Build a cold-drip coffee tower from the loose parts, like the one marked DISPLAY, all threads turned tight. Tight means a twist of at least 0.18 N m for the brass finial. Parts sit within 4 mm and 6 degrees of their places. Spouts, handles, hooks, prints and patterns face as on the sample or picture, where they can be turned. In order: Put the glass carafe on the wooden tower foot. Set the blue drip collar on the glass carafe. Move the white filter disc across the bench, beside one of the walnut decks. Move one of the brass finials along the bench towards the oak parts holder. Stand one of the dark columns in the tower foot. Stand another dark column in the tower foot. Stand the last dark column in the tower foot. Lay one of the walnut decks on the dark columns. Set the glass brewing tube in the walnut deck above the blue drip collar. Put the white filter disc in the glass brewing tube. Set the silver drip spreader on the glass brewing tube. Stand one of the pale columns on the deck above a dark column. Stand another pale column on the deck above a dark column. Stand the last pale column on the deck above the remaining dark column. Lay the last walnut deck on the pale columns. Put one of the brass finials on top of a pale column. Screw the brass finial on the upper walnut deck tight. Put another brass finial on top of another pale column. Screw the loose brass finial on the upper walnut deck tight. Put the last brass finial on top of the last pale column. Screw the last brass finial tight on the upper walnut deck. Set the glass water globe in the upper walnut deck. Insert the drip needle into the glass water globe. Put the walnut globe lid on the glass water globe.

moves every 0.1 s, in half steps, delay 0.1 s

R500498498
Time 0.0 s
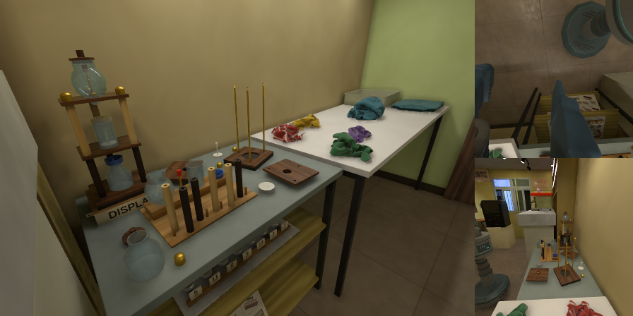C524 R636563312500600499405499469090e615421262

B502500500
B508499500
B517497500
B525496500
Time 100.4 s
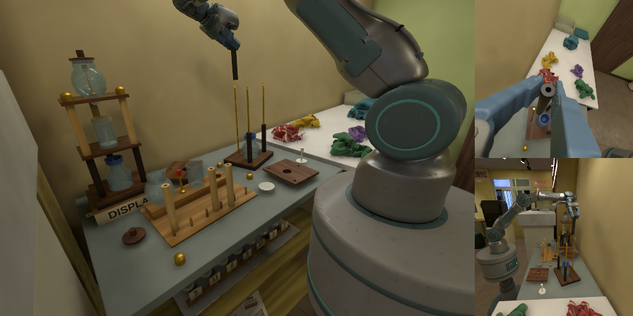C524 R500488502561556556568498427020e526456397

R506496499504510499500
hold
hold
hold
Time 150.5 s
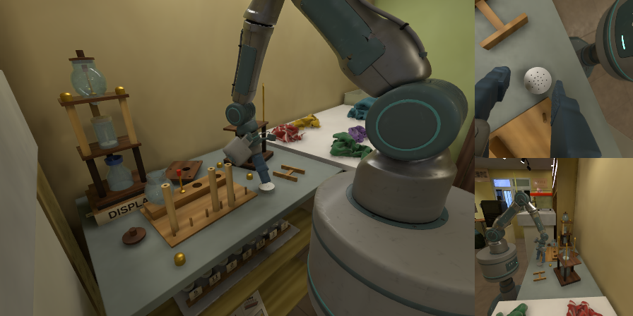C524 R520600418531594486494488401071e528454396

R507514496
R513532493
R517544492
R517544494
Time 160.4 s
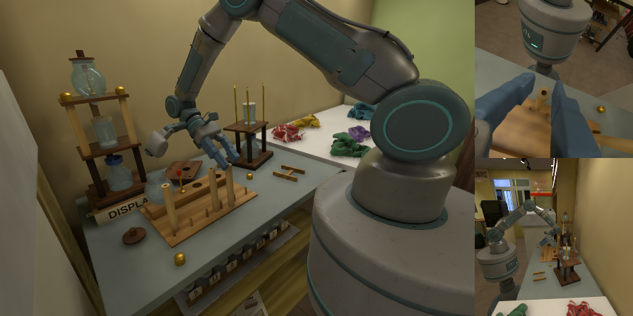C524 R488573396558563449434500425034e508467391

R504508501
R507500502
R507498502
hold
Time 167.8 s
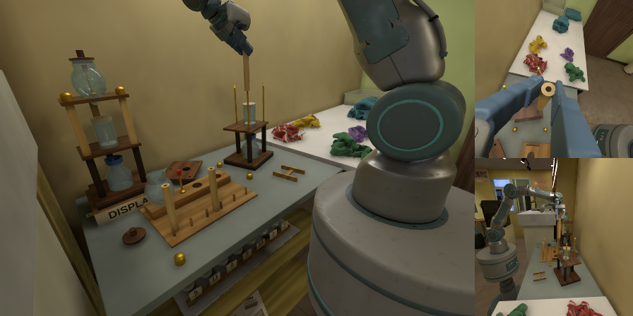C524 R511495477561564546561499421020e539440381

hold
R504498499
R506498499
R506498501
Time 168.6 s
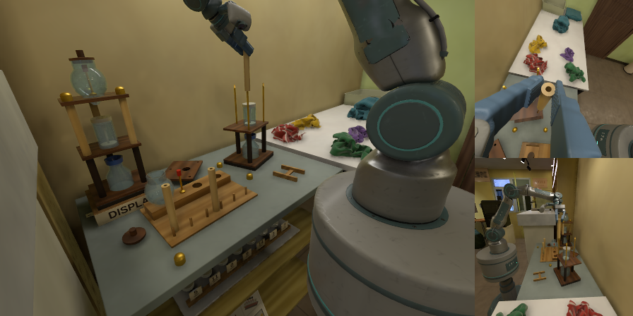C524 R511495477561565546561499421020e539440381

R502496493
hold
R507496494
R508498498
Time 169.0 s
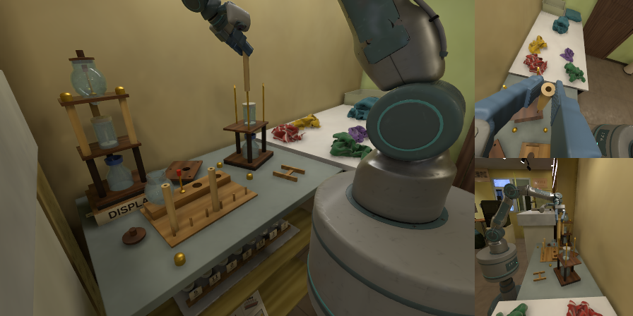C524 R511495476561564546561499421020e539440380

R508498500
R504500501
R502502500
R502504500
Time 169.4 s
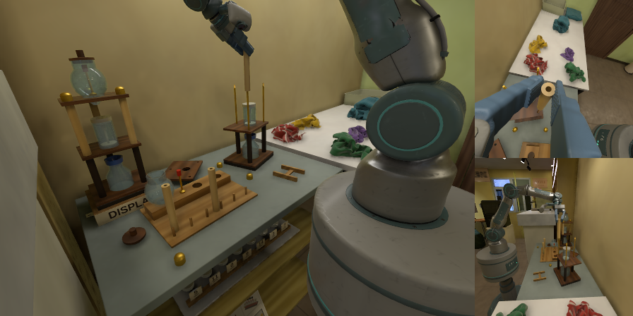C524 R512495476561565546561500421020e540439380

R502504500
R503502497
R503500497
hold
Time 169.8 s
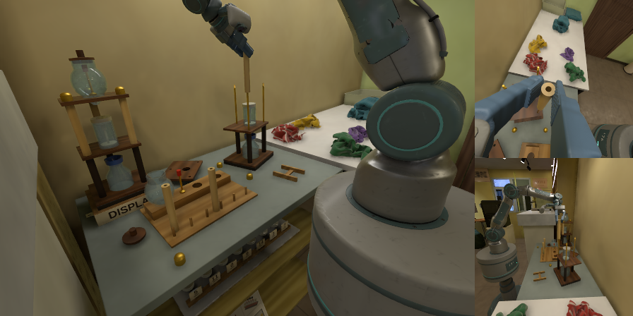C524 R511497476561564546561499421020e539440381

hold
R502518500
R504542499
R504566499
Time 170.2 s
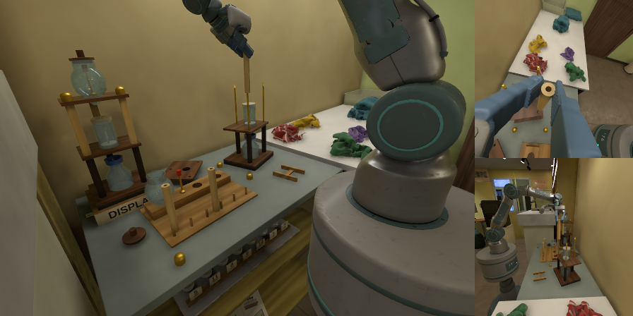C524 R511498476561564546561499421020e539440381

R503578497
R503586497
R503588497
R503586497
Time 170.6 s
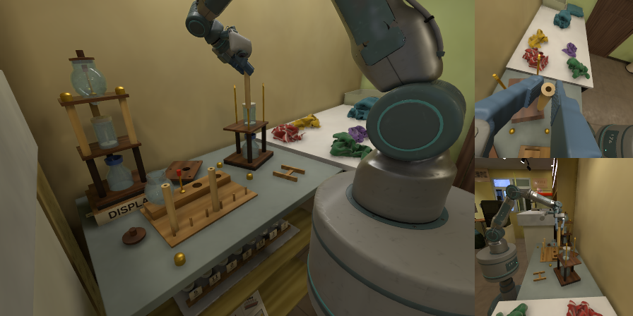C524 R511515476561564546561499421020e537442383

R504578499
R502560500
R504540499
R503524497
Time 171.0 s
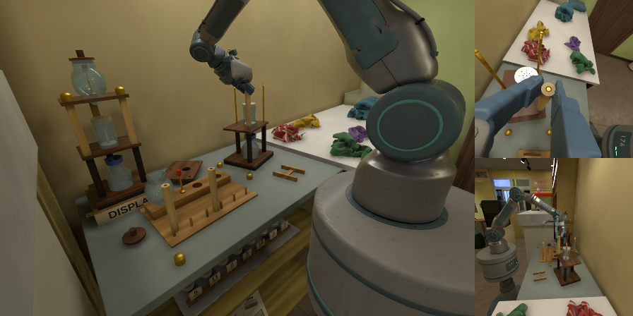C524 R511531476561564546561499421020e533446387

R503518497
hold
hold
hold
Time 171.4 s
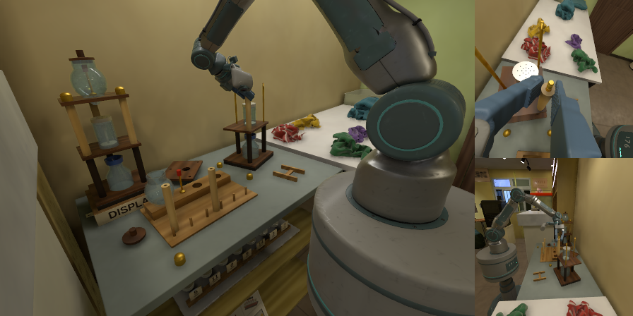C524 R512536476561564546561499421020e532447388

R504500499500500500514
hold
hold
R504498499
hold
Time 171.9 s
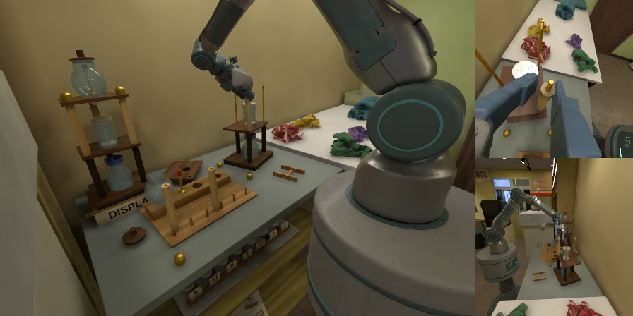C524 R512536476561564546561499421034e531447388

hold
hold
hold
R498492492
R492484483
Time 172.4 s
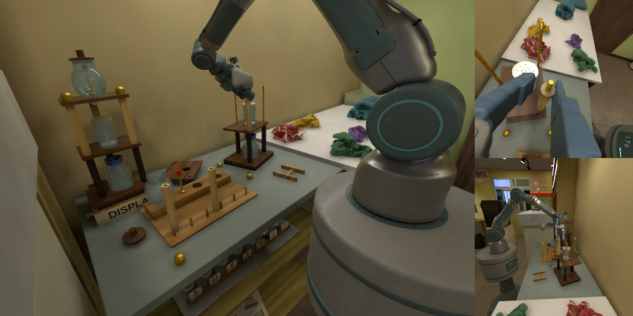C524 R512536476561564546561499421034e532447388

R479470474
R470460470
R470466468
R474482463500504500500
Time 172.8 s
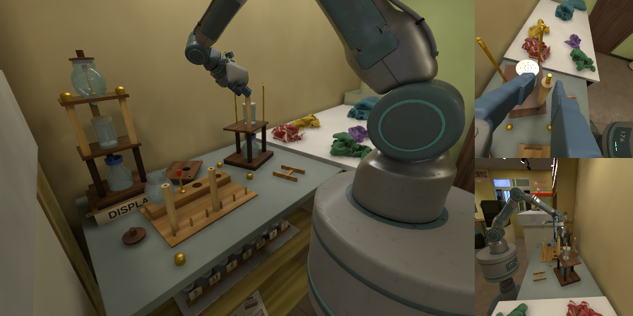C524 R507531472561564546561499421034e531446385

R474506443500506500500
R470526419500508500500
R464544394498508500500
R463554382498510499500
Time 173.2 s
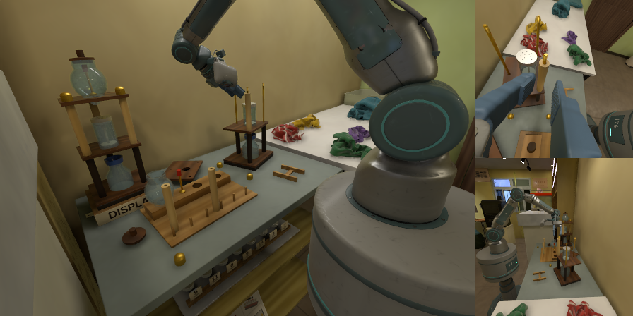C524 R500532460563564544558499419034e528446381

R463558375498510499500
R463560375496508499500
R465560373496508501500
R465560375498508500500
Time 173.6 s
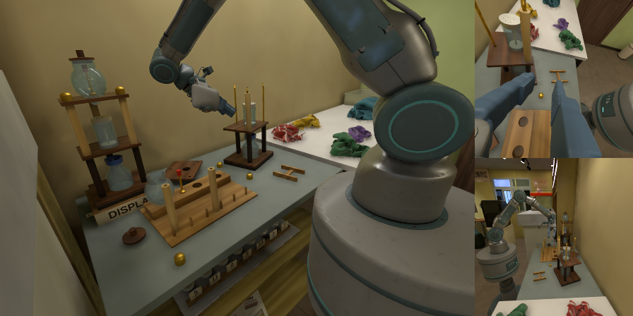C524 R493542437566563540553498415034e519448373

R465560375498506500500
R468560380499506502500
R475554397
R480548418500504502500
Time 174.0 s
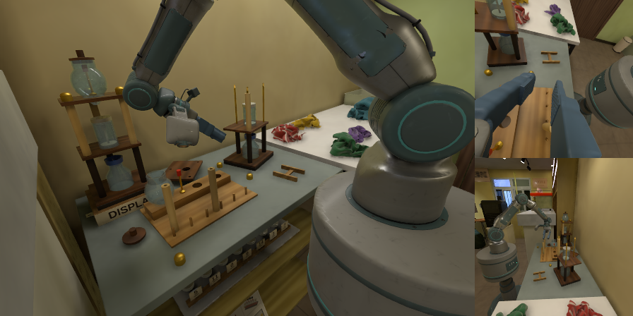C524 R484557408568563537549498413034e510453364

R487538446500504502500
R494528468
R501512487499502502500
hold
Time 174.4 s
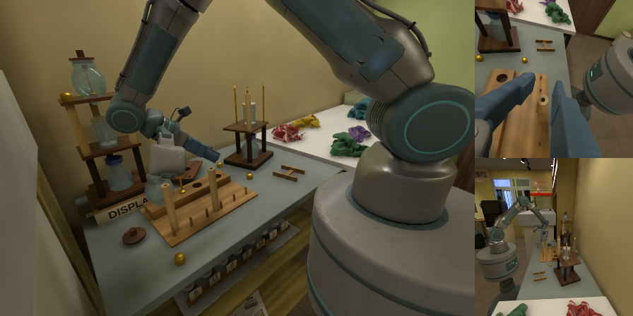C524 R481565395568563537548500412034e504457359

R502498500
hold
hold
hold
R502516500
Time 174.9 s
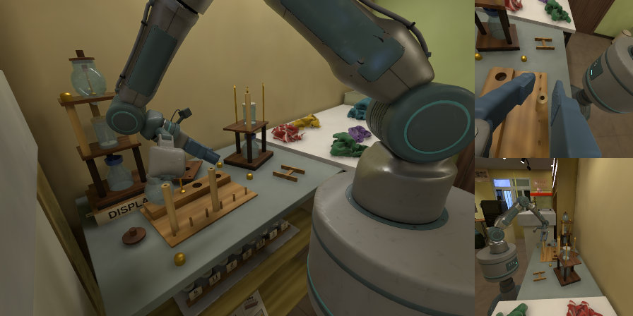C524 R481566395568564536547499412034e503458359

R501534498
R501546498
R502546500
R502534500
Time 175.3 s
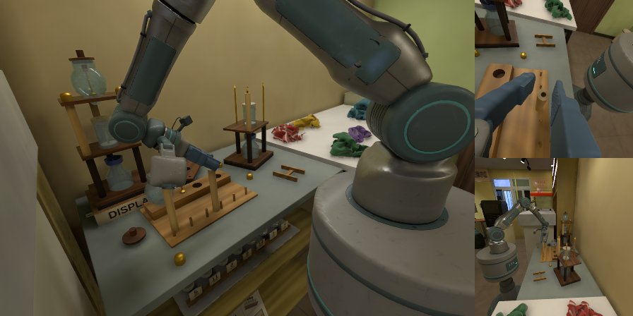C524 R480572395568564536547499412034e500461359

R502522500500500502496
R500508502
R501502504
hold
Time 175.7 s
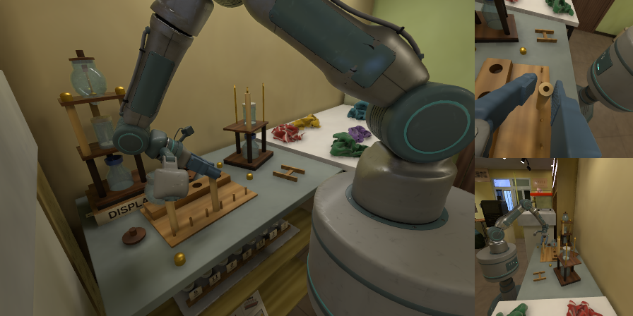C524 R480578395568564536547500412031e498464360

hold
R502496500500500500480
hold
hold
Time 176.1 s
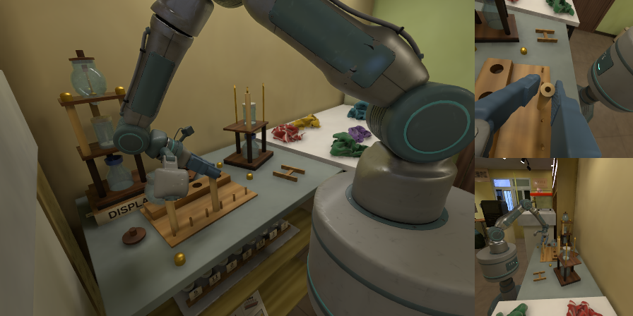C524 R480578396568564536547500412020e498465360

hold
hold
hold
R501478498
R504458499
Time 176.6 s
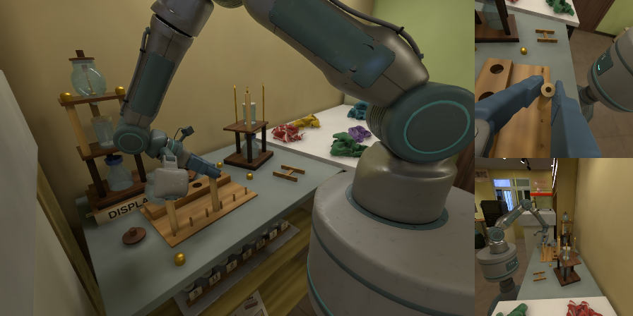C524 R480578396568564536547500412020e498465360

R505446503
R509442512
R519432535500502498500
R531424558498504499500
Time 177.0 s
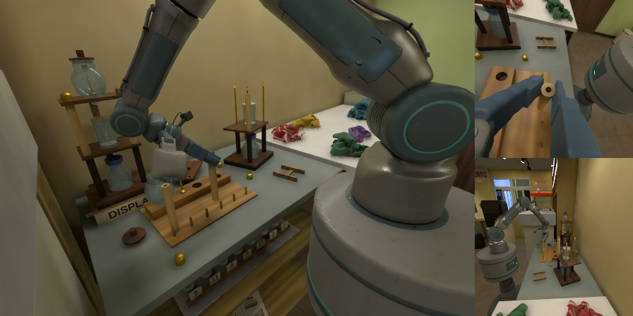C524 R481567398568564536547500412020e503459360

R542418578498506499500
R549414591
R551416597501502498500
R553418598501502496500
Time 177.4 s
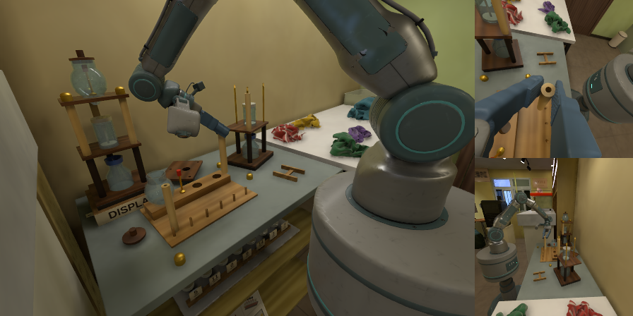C524 R489550415569565532544497410020e514450367

R553418600
R554418602
R556420602
R557420599501498498500
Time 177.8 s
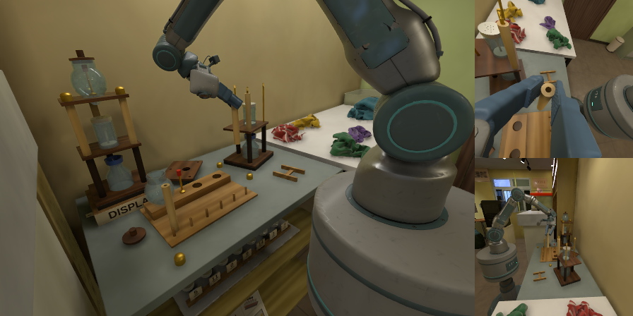C524 R499535434570564531543496410020e525445374

R557420599501496498500
R557422599501494498500
R558422601501494498500
R558420601501492498500
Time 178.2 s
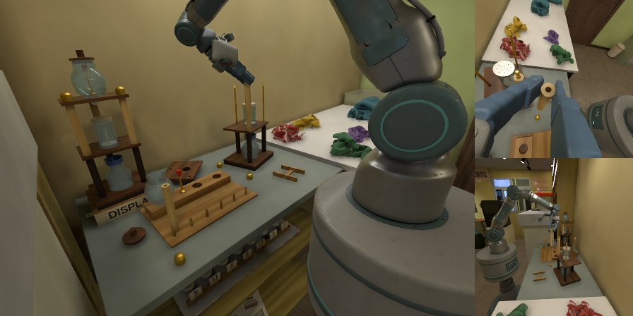C524 R512517458570564532545495411020e534442379

R556420604504490499500
R554422604506488501500
R551422605506488501500
R546424604506486501500
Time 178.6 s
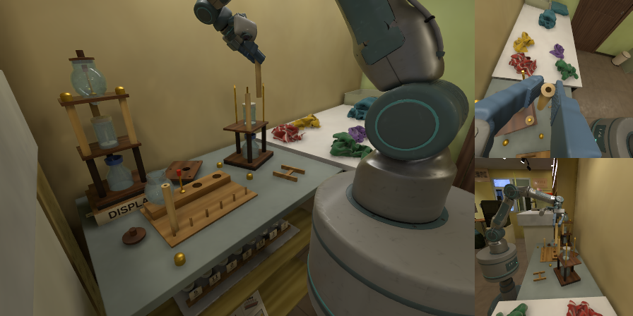C524 R524500480568564537550496414020e540441385

R539434593507486502500
R531446577507486502500
R522462554502488501500
R513476536500492500500
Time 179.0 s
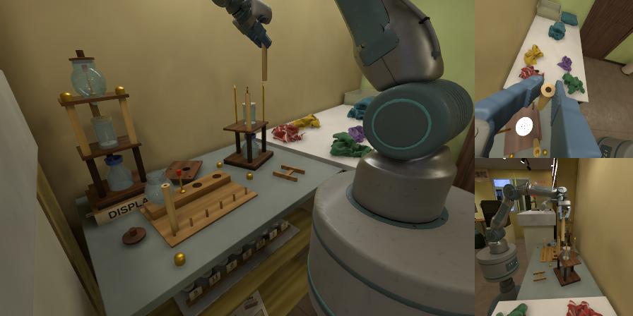C524 R532488499563564544558499418020e544443391

R507488519500496500500
hold
hold
hold
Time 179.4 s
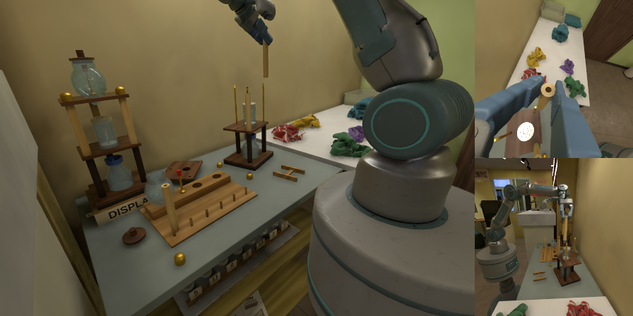C524 R533486503562564545560499420020e545444393

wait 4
R501498498
R500498498
hold
hold
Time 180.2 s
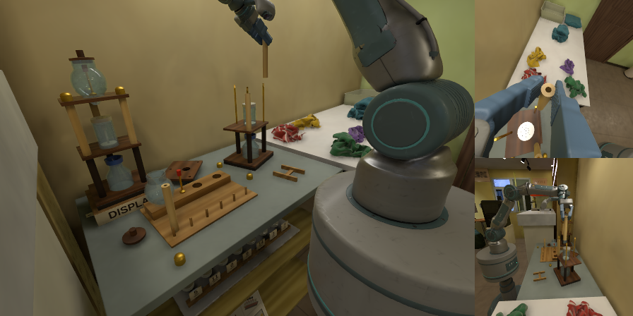C524 R532486503562564546560499420020e545444393

hold
R497502503
R492510510
R491514513
R492514510
